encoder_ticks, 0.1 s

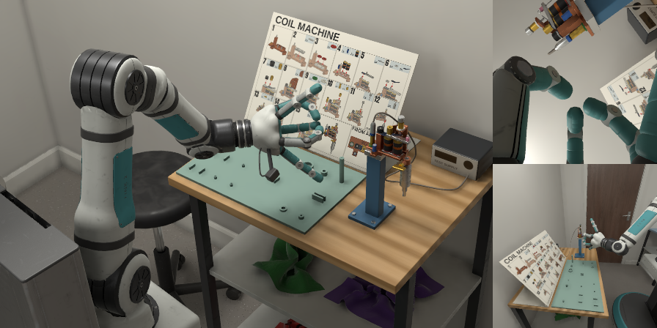R joints -22 10 132 -114 72 56, 611 -13 226, 78 -62 0, 62 78 0, 19, tips 0 -18 133, 112 -36 130, 10 14 133, -10 14 132, -112 -37 129. Torso joints 519. Base. Camera -444 -944 1162, 54 60 -59, 71 -70 -6
1799,2161,3547,748,2869,2680,19,0,-18,133,112,-36,130,10,14,133,-10,14,132,-112,-37,129,519,0,0,2048

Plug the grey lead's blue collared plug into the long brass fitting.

done
